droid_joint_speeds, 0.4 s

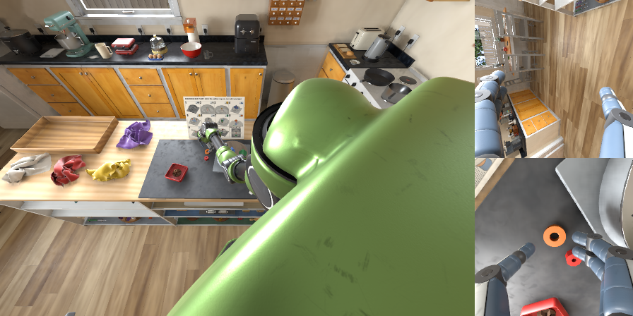R joints 27 29 55 23 -50 142, 641 -474 62, 0 0 -100, -100 -1 0, 51, tips 0 -35 146, 12 33 147, -12 34 147. L joints 30 -18 140 0 -107 0, 408 408 266, 71 41 -57, -49 -28 -82, 126, tips 0 75 145, 12 -74 147, -12 -74 147. Torso joints 768. Base. Head -54 56. Camera 76 -58 922, 33 -45 -83, -81 -59 0

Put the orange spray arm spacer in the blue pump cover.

[0.00, 0.08, -0.33, 0.10, 0.23, -0.14, 0.59, 0.000, 0.000, 0.000, 0.000, 0.000, 0.000, 0.000, 0.000, 0.000, 0.00, 0.00, 0.00, 0.00, 0.00, 0.00, 0.00, 0.000, 0.000, 0.000, 0.000, 0.000, 0.000, 0.000, 0.000, 0.000, 0.000, 0.000, 0.000, 0.000, 0.00, 0.00]
